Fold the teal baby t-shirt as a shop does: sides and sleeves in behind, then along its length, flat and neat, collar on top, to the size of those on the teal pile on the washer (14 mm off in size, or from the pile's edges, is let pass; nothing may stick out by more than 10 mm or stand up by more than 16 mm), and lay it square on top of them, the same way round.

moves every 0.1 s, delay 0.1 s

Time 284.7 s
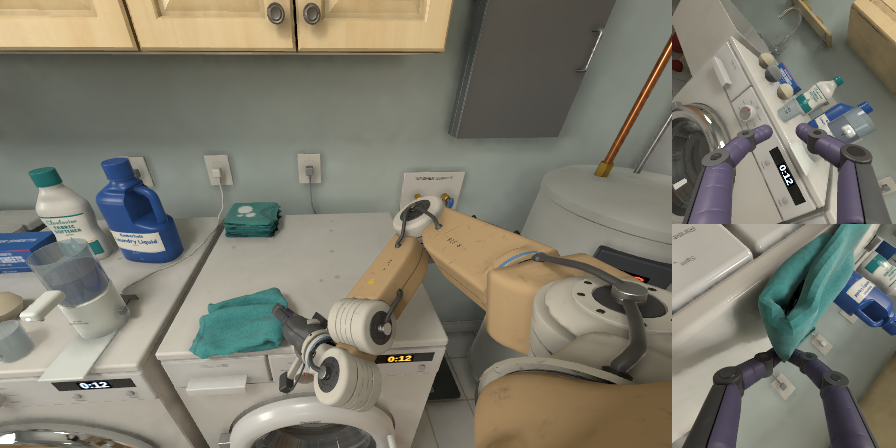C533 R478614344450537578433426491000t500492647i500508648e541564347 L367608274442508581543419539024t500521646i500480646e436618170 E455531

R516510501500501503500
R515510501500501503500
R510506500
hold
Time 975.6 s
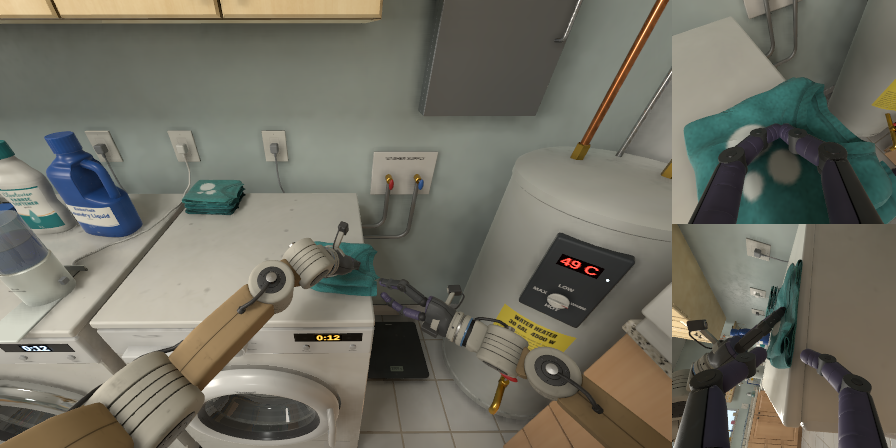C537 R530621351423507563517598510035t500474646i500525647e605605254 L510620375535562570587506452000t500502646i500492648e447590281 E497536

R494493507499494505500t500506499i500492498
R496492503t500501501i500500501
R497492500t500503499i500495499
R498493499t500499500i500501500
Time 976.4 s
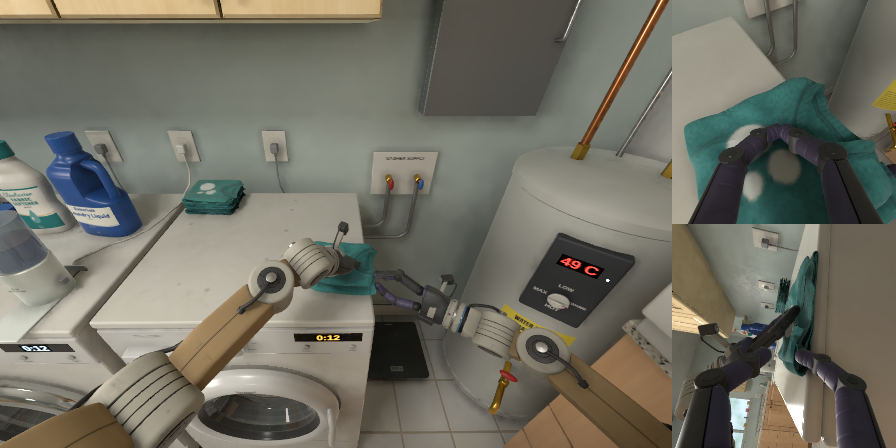C537 R527617354419503558510599510024t500479646i500520646e603603260 L510620375535562570587506452000t500502646i500492648e447590281 E497536

R497497499
hold
hold
hold
R501500498i500501500
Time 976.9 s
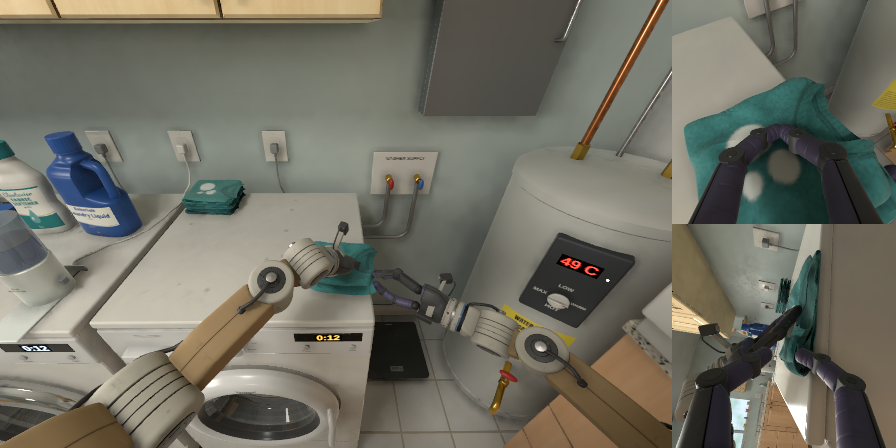C537 R526617354419503558510599510024t500479646i500520647e603603260 L510620375535562570587506452000t500502646i500492648e447590281 E497536

R503502498500500501500t500499500
R504504499
R504505500t500498500i500502500
R505506501
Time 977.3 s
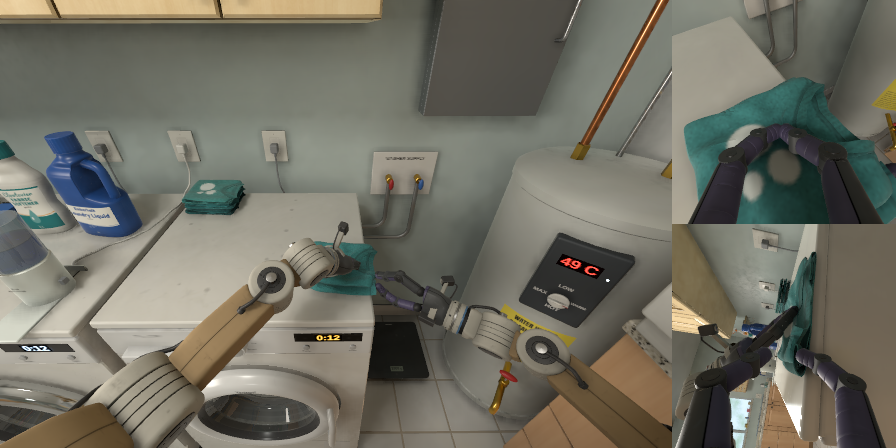C537 R528619354419502558509599510026t500478646i500521647e603603260 L510620375535562570587506452000t500502646i500492648e447590281 E497536

R507506502t500498500i500502500
R507506505
R505505508
R500502510
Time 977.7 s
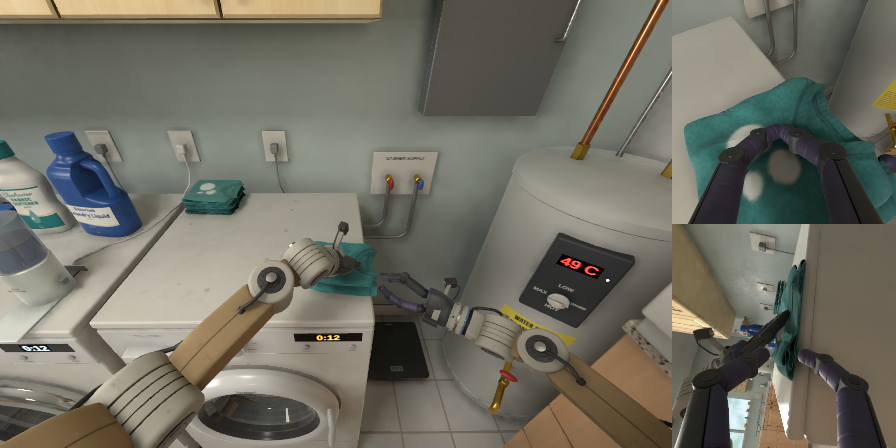C537 R531622356419502558509599510030t500476646i500523647e603603262 L510620375535562570587506452000t500502646i500492648e447590281 E497536

R498500508
R498499504
hold
hold
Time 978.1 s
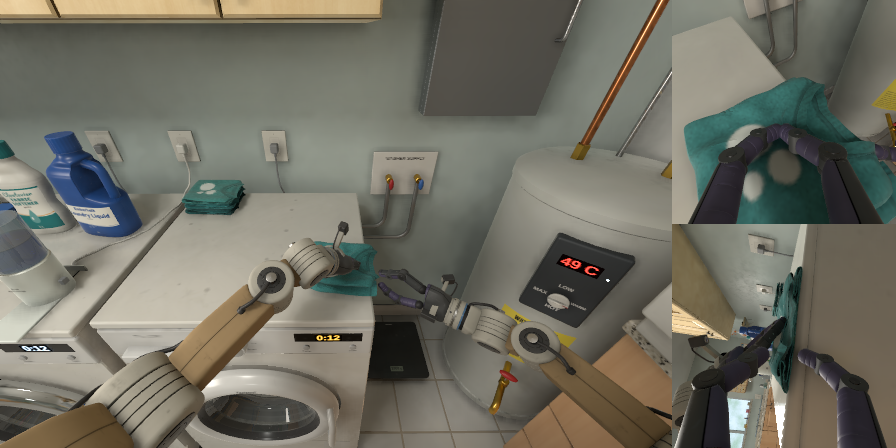C537 R530622358419502558509599510030t500476646i500523647e601602264 L510620375535562570587506452000t500502646i500492648e447590281 E497536

hold
R497498502499501495500t500502500i500496499
R494497505497501490500t500506498i500491497
R493496504496501489500t500502500i500496499
R494496502497501490500t500507498i500489497
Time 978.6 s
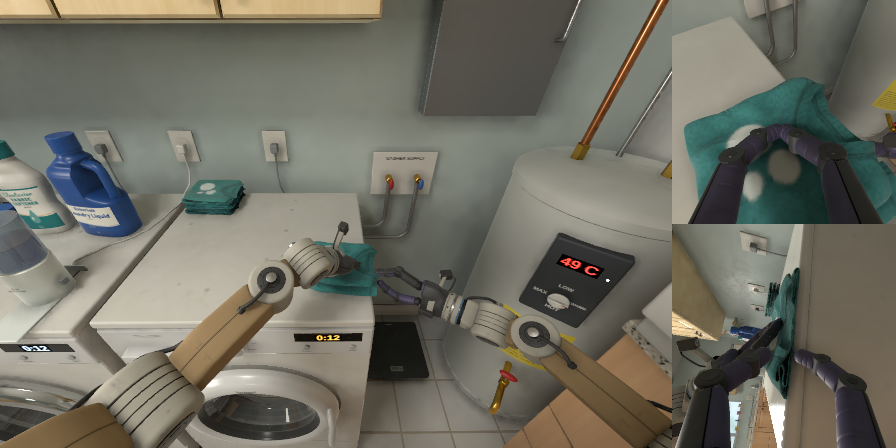C537 R529622360420512559520598506020t500480645i500517645e602600266 L510620375535562570587506452000t500502646i500492648e447590281 E497536

R496496501498501493500t500500501i500500501
R498497500499500497500t500507498i500490497
Rt500500501i500500501
R499498500t500507498i500491497
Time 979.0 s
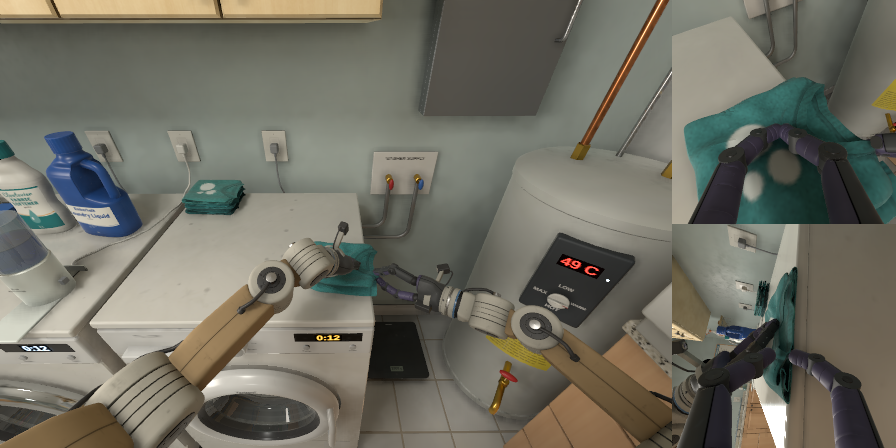C537 R528622361421518559525597504009t500485644i500510644e603599267 L510620375535562570587506452000t500502646i500492648e447590281 E497536

Rt500497502i500507503
Rt500498501i500503502
Rt500502500i500497500
Rt500508497i500488496
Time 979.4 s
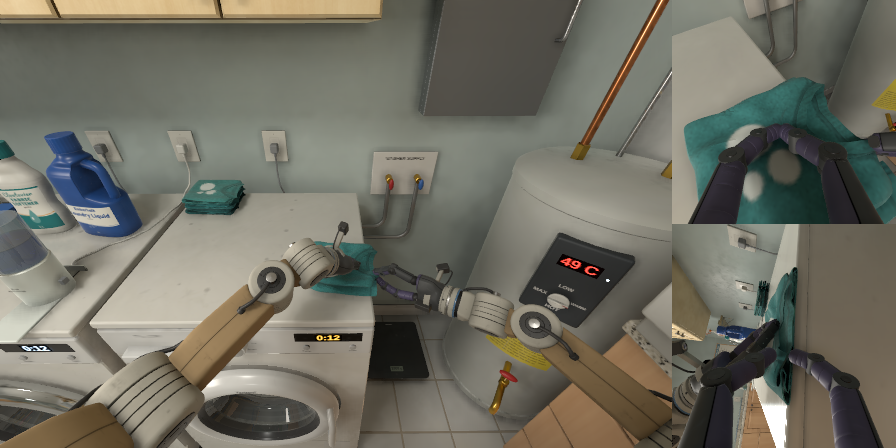C537 R528622361421518559525597504012t500484645i500513646e603599267 L510620375535562570587506452000t500502646i500492648e447590281 E497536

Rt500500501i500503501
Rt500501502i500500503
hold
Rt500504501i500497501
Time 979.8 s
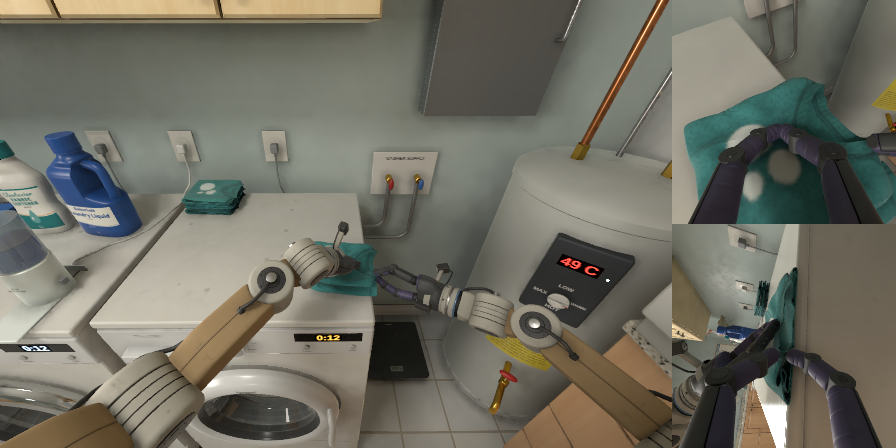C537 R528622361421518559525597504006t500488646i500510647e603599267 L510620375535562570587506452000t500502646i500492648e447590281 E497536

Rt500505500i500494500
Rt500506500i500494500
Rt500506499i500493499
Rt500508499
Rt500511495i500486493
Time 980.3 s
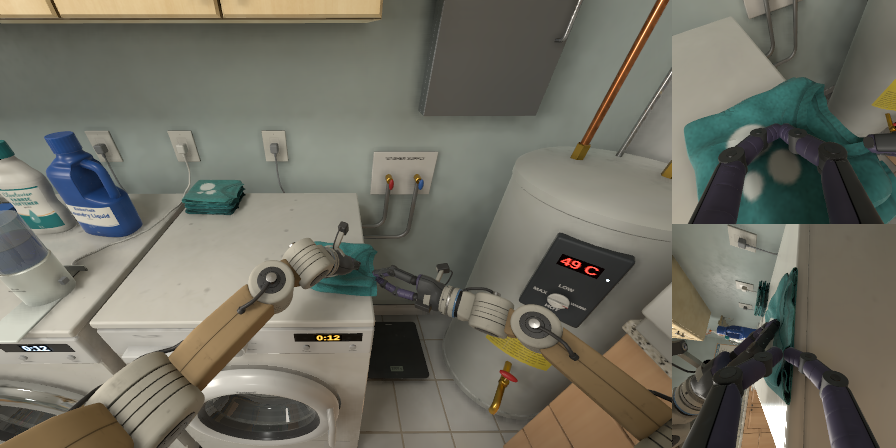C537 R528622361421518559525597504000t500491648i500507649e603599267 L510620375535562570587506452000t500502646i500492648e447590281 E497536

Rt500518491i500475486
Rt500524486i500466479
hold
R500499499
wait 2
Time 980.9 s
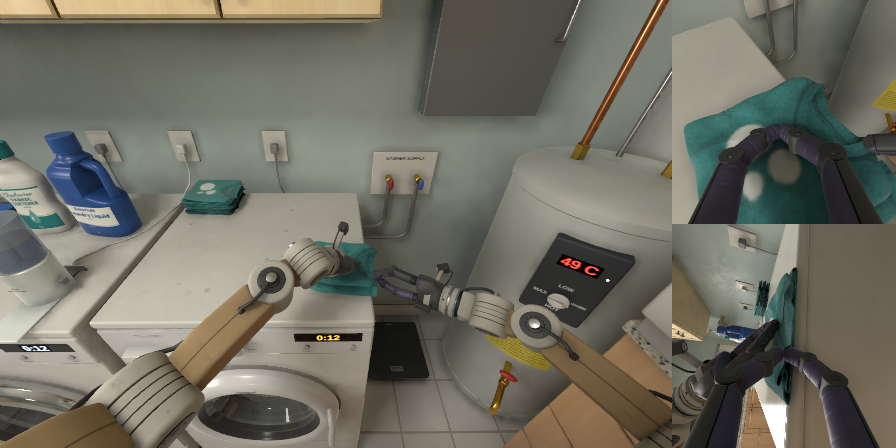C537 R528622361421518559525597504000t500492648i500507648e603599267 L510620375535562570587506452000t500502646i500492648e447590281 E497536

R499499499
hold
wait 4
L498491497t500482490i500529483
L497483496t500492494i500519490
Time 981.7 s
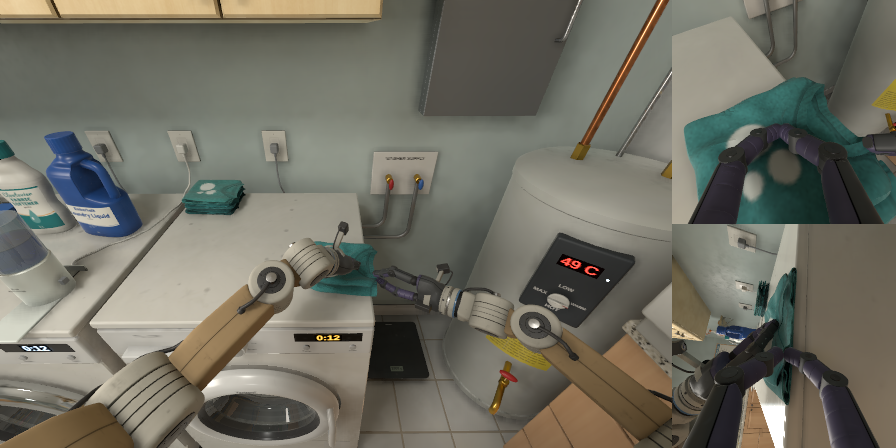C537 R528622361421518559525597504000t500492648i500507648e603599267 L510620375535562570587506452000t500502646i500492648e447590281 E497536

L496480496499500500500t500508499i500500497
R500498498 L497483495t500506500i500500499
L498485493501502503500t500511500i500492499
L498487491503505507500t500507500i500494500
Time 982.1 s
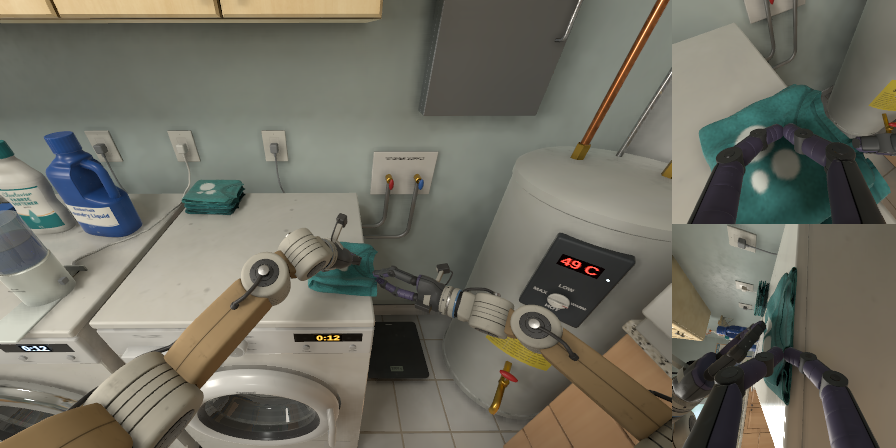C537 R528622361421518559525597504000t500492648i500507648e603599267 L509613373534563569587506452000t500509646i500492647e446590281 E497536

R499499499 L498489490504506509500t500506500i500493500
L498490489504506508500t500504500i500495500e492498503
L498491488504506508500e492499502
L497491487504505508500
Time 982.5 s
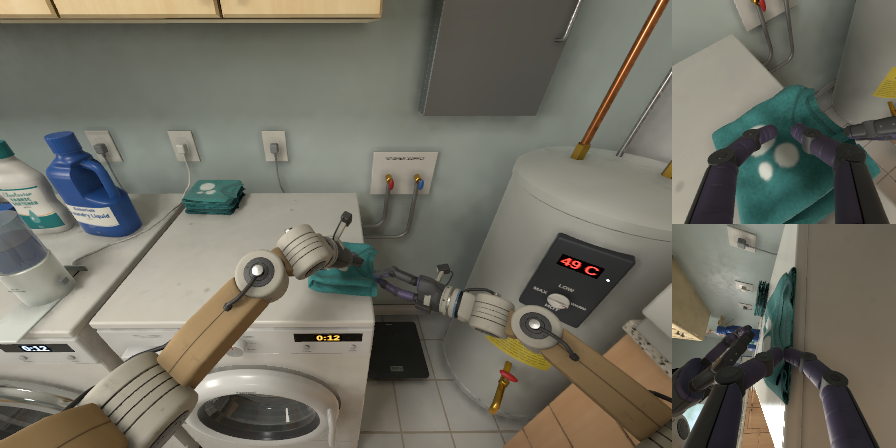C537 R528622361421518559525597504000t500492648i500507648e603599267 L508609369533563570582519445016t500517646i500484646e443590282 E497536

L498492485504506509500
L498493485504506509500t500501500i500499500
R499496499 L499494485504506508500
R499493499 L498495486503505508500t500502500i500498500
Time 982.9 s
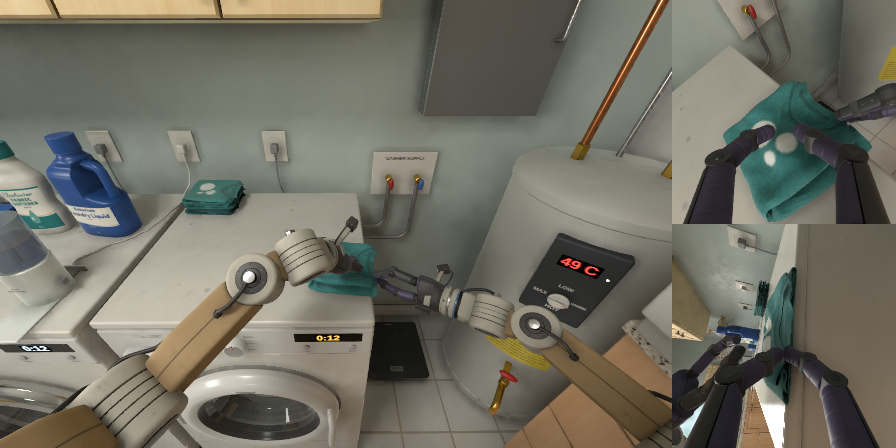C537 R528622361421518559525597504000t500492648i500507648e603599267 L508607365531563572574531441018t500518646i500483646e441591281 E497536

R499492499 L498496485503506509500
R499493499 L499497486504506509500
R498492500 L500498486504506509500
R498492500e497501503 L500499487504507510500i500499500
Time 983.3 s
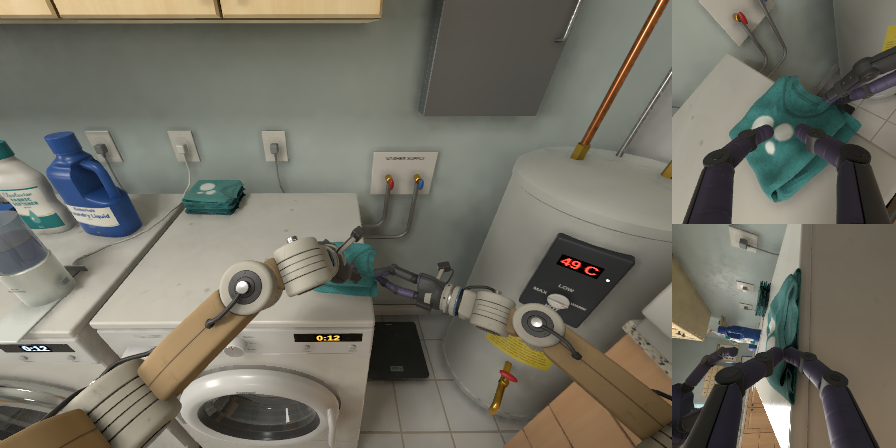C537 R528620361421518559525597504000t500492648i500507648e604599267 L507606359529562572565543437022t500520646i500481646e438593281 E497536

R498492499 L500500487505507510500
R498493499 L501501487505507510500t500501500
R498492500 L502501487505507510500
R498492500 L504502487504507511500i500499500
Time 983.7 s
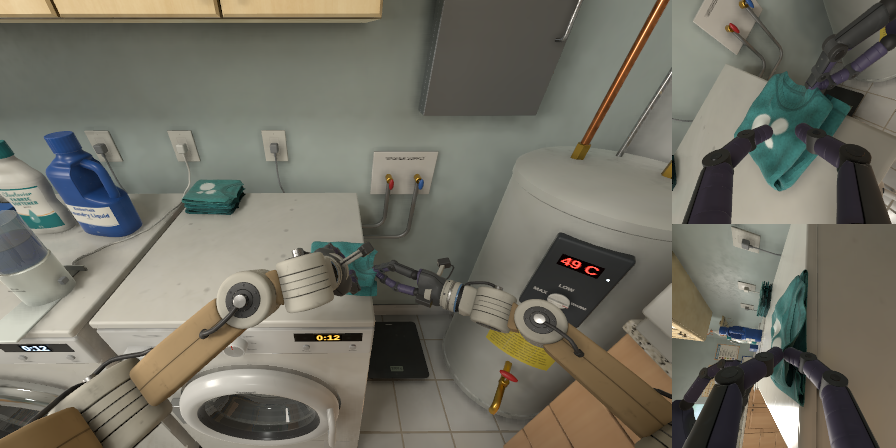C537 R528617361421518559525597504000t500492648i500507648e603599268 L507606354527561574552556435023t500520646i500480646e436593281 E497536

R498493499 L504503487504507511500
R498493499 L505504487505507510500
R497493500 L505505487505507510500
R497493500 L505505487504507510500t500501500
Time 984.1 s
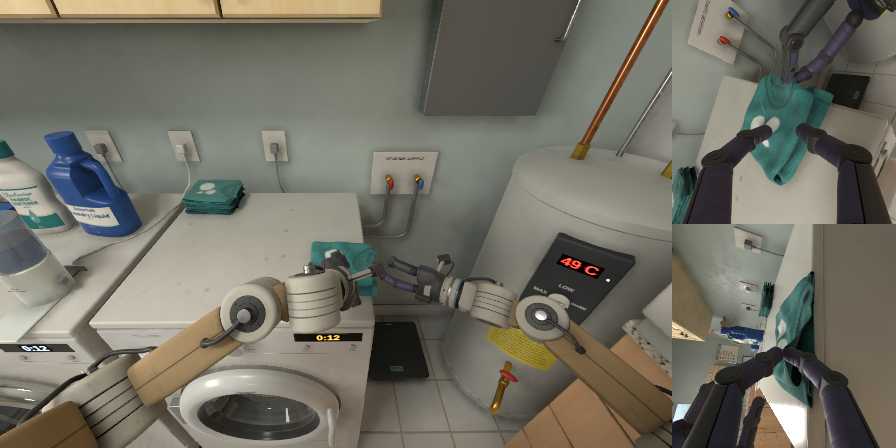C537 R527615361421518559525597504000t500492648i500507648e604598268 L509608349526560576536567435024t500521646i500480646e434591282 E497536

R497493499 L506506486504507510500
R497493499 L505506487504507510500
L503504492503505506500
L501501497501502502500
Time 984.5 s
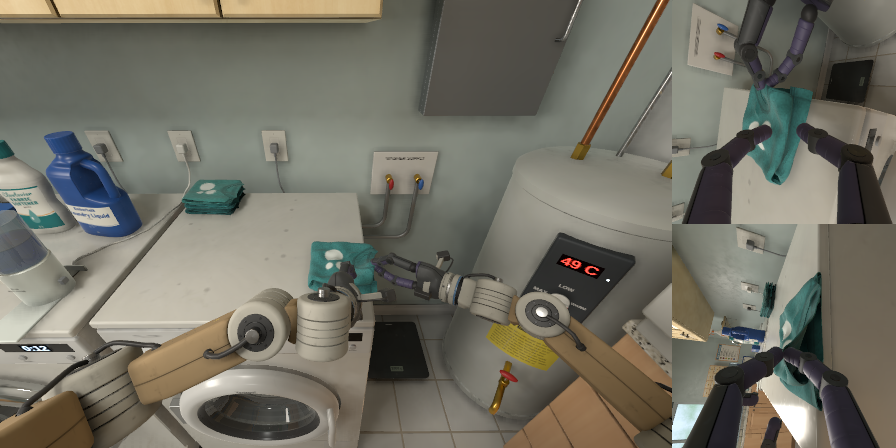C537 R526612362421518559525597504000t500492648i500507648e603598269 L512611343525558577517576437025t500522646i500480646e433588285 E497536

L499499499
R499498499
L500499500499500500500
L504502509496500503500
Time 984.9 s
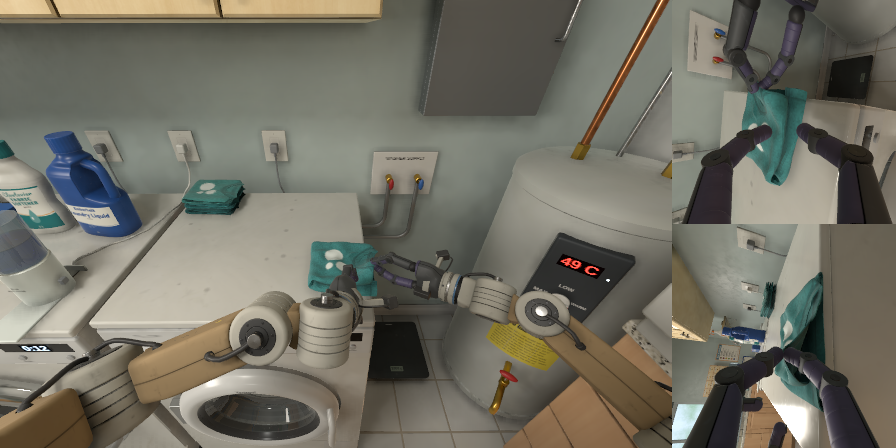C537 R526612362421518559525597504000t500492648i500507648e603598269 L512611343525558577516576437025t500522646i500480646e433588285 E497536

L507505517492500505500
L507507519489500507500
L504507517489500507500t500499500i500501500e530488502
L501504512494500504500i500500501
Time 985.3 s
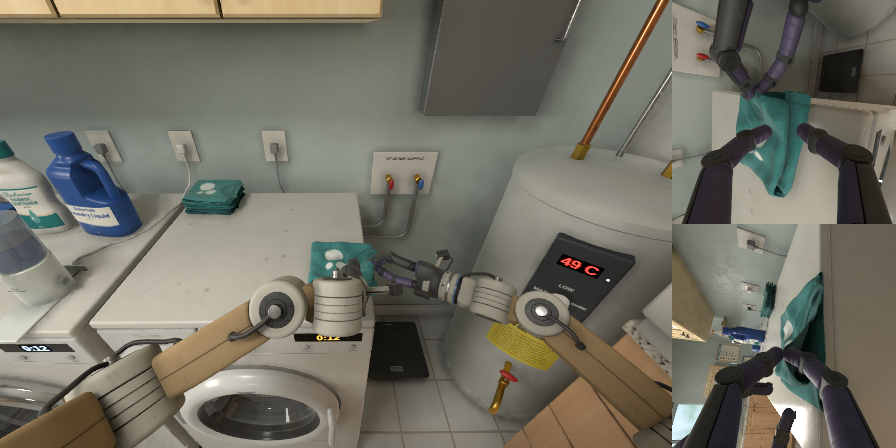C537 R526612362421518559525597504000t500492648i500507648e603598269 L515614350520569570510569429025t500522646i500480646e445587284 E497536

L499501510i500500501
L499500507t500495499i500507498
L500500505500500500500t500496500i500505499
L500500502t500495498i500509497
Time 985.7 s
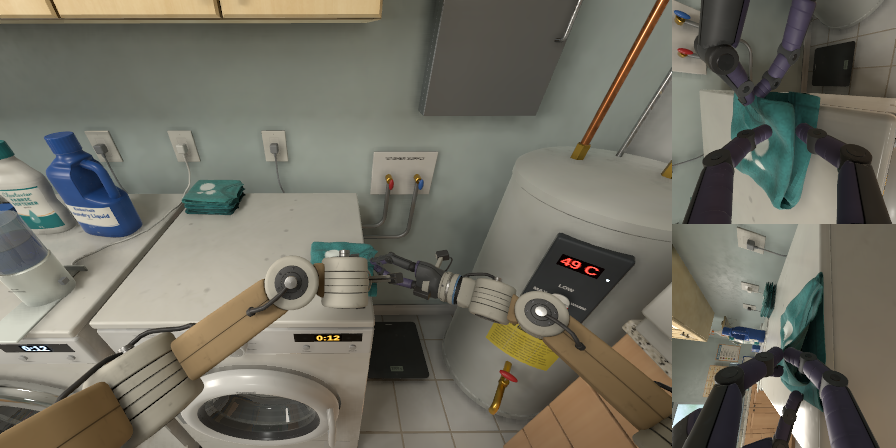C537 R526613362421518559525597504000t500492648i500507648e603598269 L515616354518572567509567426019t500518645i500483646e447584285 E497536

L499500501t500497501i500502501
Lt500496499i500506498
L499500500t500499501i500499501
Lt500496499i500507498
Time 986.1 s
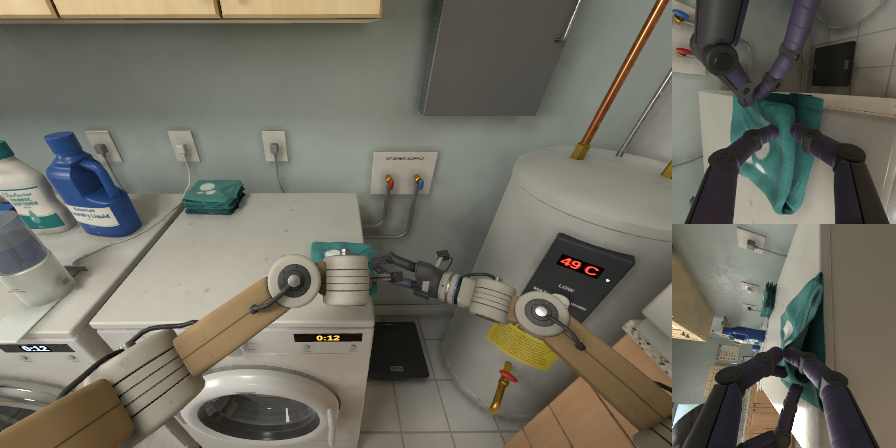C537 R526613362421518559525597504000t500492648i500507648e603598269 L515617355518572567509567426010t500514645i500487646e447584285 E497536

Lt500490496i500515494
Lt500483492i500525487
L499499499t500485493i500521489
Li500521489
